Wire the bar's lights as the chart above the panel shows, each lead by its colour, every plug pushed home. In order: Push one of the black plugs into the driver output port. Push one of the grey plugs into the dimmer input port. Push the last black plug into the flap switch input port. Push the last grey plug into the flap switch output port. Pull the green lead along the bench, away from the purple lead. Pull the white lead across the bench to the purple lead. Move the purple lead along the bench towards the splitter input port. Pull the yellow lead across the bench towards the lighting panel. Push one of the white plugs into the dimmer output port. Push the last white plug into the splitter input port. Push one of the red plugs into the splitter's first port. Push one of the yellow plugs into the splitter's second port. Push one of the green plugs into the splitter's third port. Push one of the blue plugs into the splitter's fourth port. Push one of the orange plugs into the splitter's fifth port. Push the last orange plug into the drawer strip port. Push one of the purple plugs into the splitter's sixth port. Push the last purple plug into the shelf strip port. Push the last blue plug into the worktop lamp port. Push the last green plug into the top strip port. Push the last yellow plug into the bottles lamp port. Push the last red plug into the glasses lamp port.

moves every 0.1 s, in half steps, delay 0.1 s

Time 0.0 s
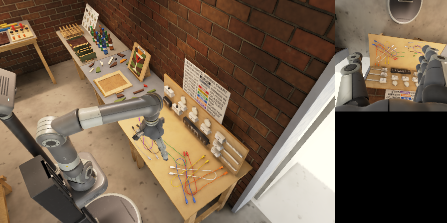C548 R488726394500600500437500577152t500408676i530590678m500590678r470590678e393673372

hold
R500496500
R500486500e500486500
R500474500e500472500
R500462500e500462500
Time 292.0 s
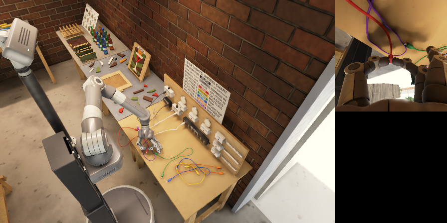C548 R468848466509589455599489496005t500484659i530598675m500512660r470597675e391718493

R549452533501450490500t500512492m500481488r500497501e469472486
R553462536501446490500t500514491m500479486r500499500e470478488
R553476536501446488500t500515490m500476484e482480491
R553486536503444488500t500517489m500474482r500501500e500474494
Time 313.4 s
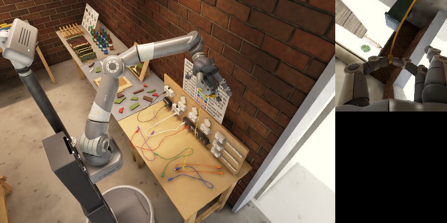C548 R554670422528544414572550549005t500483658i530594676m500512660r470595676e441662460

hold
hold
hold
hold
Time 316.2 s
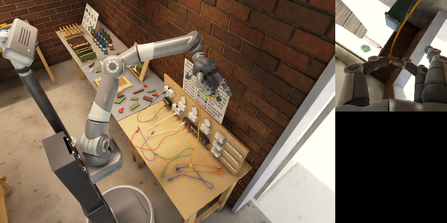C548 R554670422528544414572550549005t500483658i530594676m500512660r470595676e441662460

hold
hold
hold
hold
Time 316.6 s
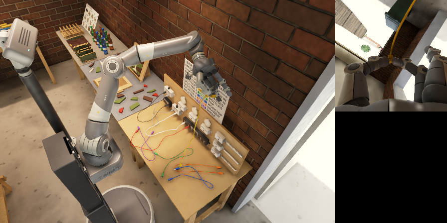C548 R554670422528544414572550549005t500483658i530594676m500512660r470595676e441662460

hold
hold
hold
hold
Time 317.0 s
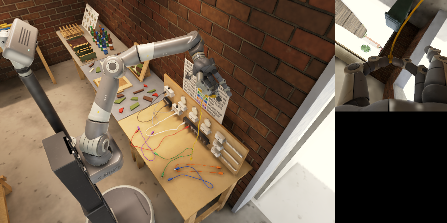C548 R554670422528544414572550549005t500483658i530594676m500512660r470595676e441662460

hold
hold
hold
hold
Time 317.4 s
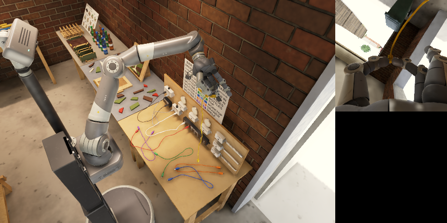C548 R554670422528544414572550549005t500483658i530594676m500512660r470595676e441662460

hold
hold
hold
hold
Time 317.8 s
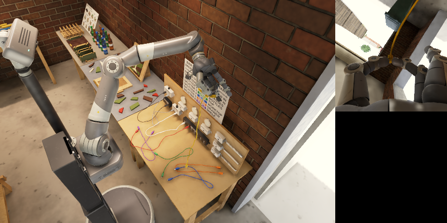C548 R554670422528544414572550549005t500483658i530594676m500512660r470595676e441662460

hold
hold
hold
hold
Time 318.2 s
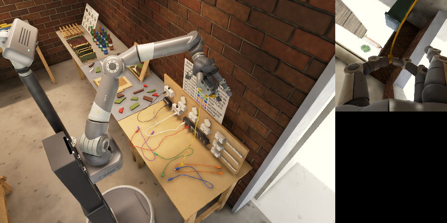C548 R554670422528544414572550549005t500483658i530594676m500512660r470595676e441662460

hold
hold
hold
hold
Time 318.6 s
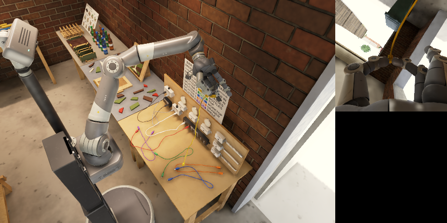C548 R554670422528544414572550549005t500483658i530594676m500512660r470595676e441662460

hold
hold
hold
hold
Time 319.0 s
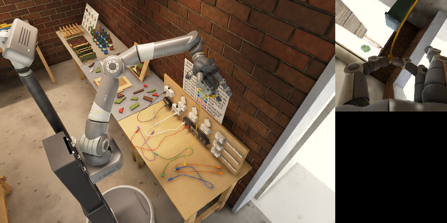C548 R554670422528544414572550549005t500483658i530594676m500512660r470595676e441662460

R481504516501498498500
R457510536502496499500
R429512560505494497500m500487492
R410516576505494497500
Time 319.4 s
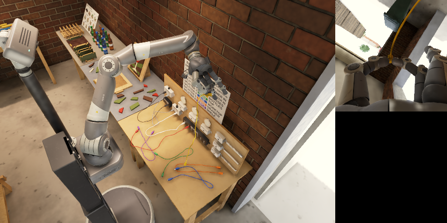C548 R546672429531545416571548552005t500483658i530594676m500512660r470595676e431659461

R404520583507494498500t500510494m500485490
R404522584507494498500t500511493m500482488
R402522584507494498500t500513492m500480487
R399522585506494500500t500514491m500478485
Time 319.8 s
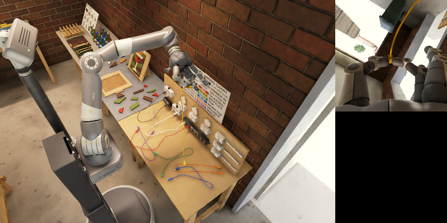C548 R525677448538548421568543559005t500483658i530594676m500512660r470595676e410656460

R401520586506494500500t500516490m500476483e429510504
R404524584507494498500
R408536584509492498500t500518489m500474482
R412550583513490499500
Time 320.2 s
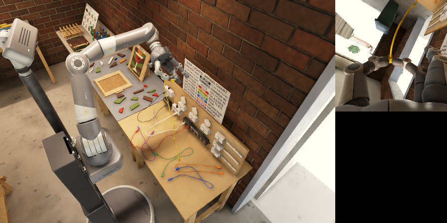C548 R504683467544551426565539565005t500483658i530594676m500512660r470595676e394658459

R426570578515486498500
R443588570519480497500
R467604554521476497500
R488616538525474498500e471482459
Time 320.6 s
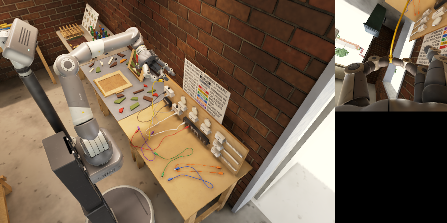C548 R491702482555558440555528579005t500483659i530595676m500512660r470595676e383657453

R510624523527472501500
R523626514527470501500
R531626508526470503500
R533624507526468505500
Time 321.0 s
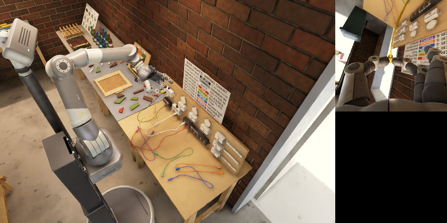C548 R496730487565567464538513592005t500483659i530595676m500512660r470595676e382653447

R534622505526468505500
R534620503526470505500e542482490
R532614504523470506500e556482498
R532608504523470508500e552494516
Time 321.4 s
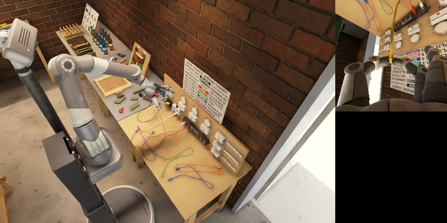C548 R503756488568572489517498598005t500483659i530595676m500512660r470595676e390650447

R532606504522470510500
R532608504522470510500
R532606502520470509500
R534604503518470511500
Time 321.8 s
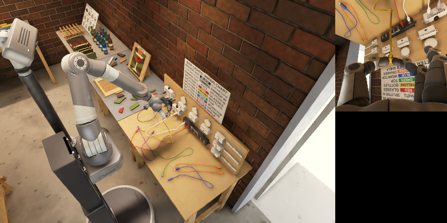C548 R509780490563576514497484599005t500484659i530595676m500512661r470595676e401656459

R534604503517470513500e599548563
R534602503517472513500
R532600502517472513500
R534600503517472515500
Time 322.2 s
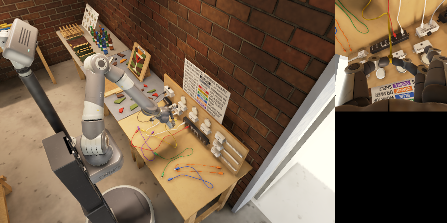C548 R516803492551578535480471594005t500484659i530595676m500512661r470595676e422669473

R539602502515470514500e637582529
R542600505515470514500e636590519
R543594509513472514500e629590505
R546586512511476513500e621582488
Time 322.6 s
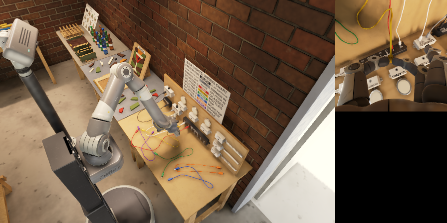C548 R524825494534578552465459584005t500484659i530595676m500512661r470595676e449688478

R548576515510478511500e610572475
R550568515510480509500e593572475
R549564517508482508500
R545560516506482510500
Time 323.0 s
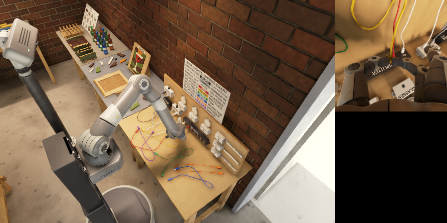C548 R533840499520577561456451575005t500484659i530595676m500512661r470595676e469704473

R540550514504484507500
R530538510505490505500
R515520504503494503500
hold
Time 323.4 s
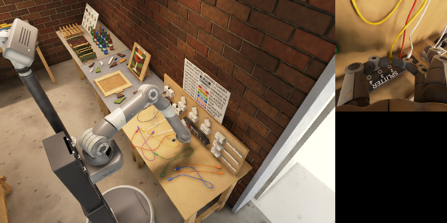C548 R539849501510576565453447570005t500484659i530595676m500512661r470595676e478715469

Rt500515490i500499501m500477485r500499500
Rt500512492i500496502m500482489r500496501
R502500501t500509495m500487493
Ri500499501r500499501
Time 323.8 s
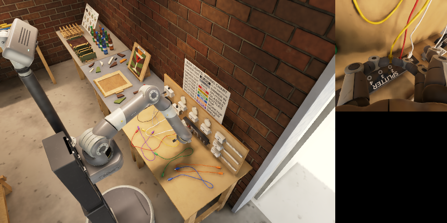C548 R539849501510575565452447570005t500484659i530592677m500512661r470591677e478715469

R504500501i500501499r500502500
R513498505497498503500i500502499
R520496509494496507500
R524498512t500509494m500486491r500501499
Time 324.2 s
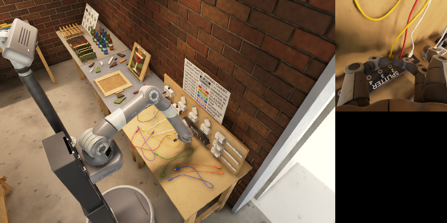C548 R542849502508577563453447570005t500484659i530593677m500512661r470593677e479715469

R521498514m500486492
R515498512i500501500
R512500509
R509502506
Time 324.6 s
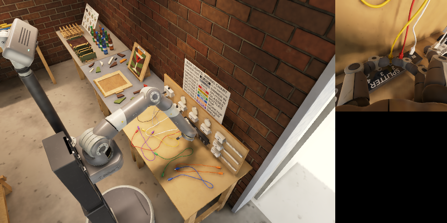C548 R546849505507577563453447570005t500484659i530594677m500512661r470594676e480717468

R507502506
R507500506
R509498506m500484491
R509498506t500511493m500482489
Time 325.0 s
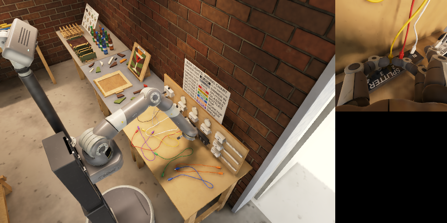C548 R547849506507577563453447570005t500484659i530594677m500512661r470594676e480718468

R511498507t500513492m500479487
R510498509t500514491m500477485
R512498509t500516490m500475483
R514498510t500517488m500473481
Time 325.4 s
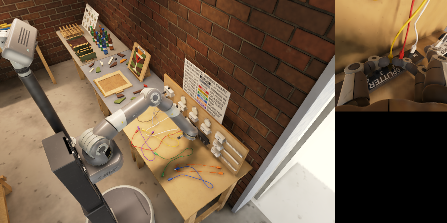C548 R547849506506578563453447570005t500484659i530594677m500512661r470594676e481718468

R515498512t500517489
R517498513
R513498512
R515498512
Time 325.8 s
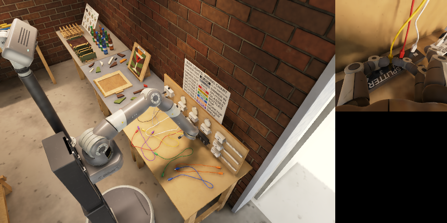C548 R548849507506578563453447570005t500484659i530594677m500512661r470594676e481719468

R517498513
hold
hold
R509498506t500515490m500476484
R503498503t500507496m500488494
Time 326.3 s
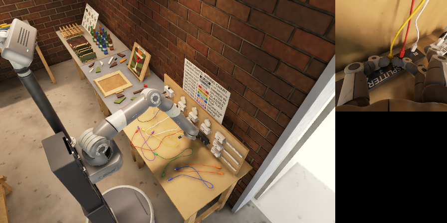C548 R548849507506578563453447570005t500484659i530594677m500512661r470594676e481719468

R501500502t500499500m500500501
R500498500t500498500m500502500
R491486487t500497500m500503500e493486504
R478472472t500495500i500502499m500506500r500502499e486466505
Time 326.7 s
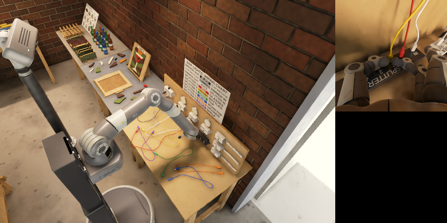C548 R548848507507577563453447570007t500483659i530594677m500513661r470594676e480717468

R466462454498508499500t500492499i500516491m500510499r500515492
R461458444497520497500t500494499i500519489r500520489
R459464442495536497500i500519488r500517490
R461474444493550496500i500515489m500502500r500514491e440438526
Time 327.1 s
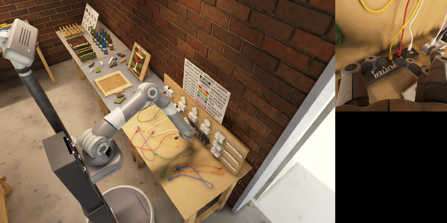C548 R541840496515578561460449576023t500476658i530610668m500522660r470610668e474703469

R461482444488554497500i500511491r500511491e429450533
R461486444488556497500i500507494r500508493e424460536
R463490445488558497500i500504497
R462498447488556499500r500505496
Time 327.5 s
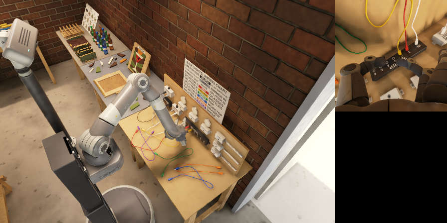C548 R533836484539581544494455589025t500475658i530623658m500523660r470619662e458694476

R462502447487556501500
R464504447487558501500
R464504447487558501500r500504496
R464504447487556503500
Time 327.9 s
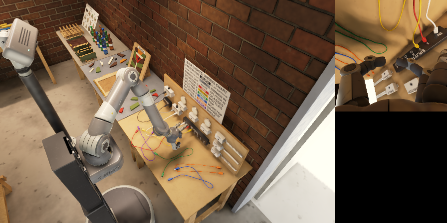C548 R526836471551584517532463587025t500475658i530624657m500523660r470623659e444692482

R465504445488556505500
R467504446488558505500r500504496
R466506448490558506500
R466506448490558508500
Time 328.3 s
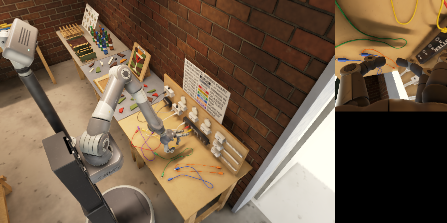C548 R518837458549586488567471568025t500475658i530624657m500523660r470622660e437691484

R469504446492556508500r500504496
R469504444492556508500
R469506444493558511500
R469506444495556511500
